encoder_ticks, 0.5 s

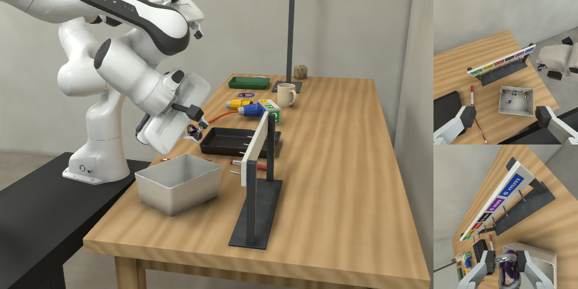R joints 82 14 -34 111 156 -15 -71, 503 45 260, 61 39 -69, -35 -65 -68, 26. L joints 40 -66 -19 160 -32 41 21, 400 250 446, 66 -24 -71, -34 -94 0, 80. Camera 891 -997 639, -29 89 -35, 95 31 -1
2980,2203,1658,3307,3818,1881,1242,26,2502,1300,1833,3873,1684,2519,2288,80

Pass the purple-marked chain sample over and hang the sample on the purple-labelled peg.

2991,2351,1693,3229,3595,1799,1244,0,2502,1300,1833,3873,1684,2518,2287,80
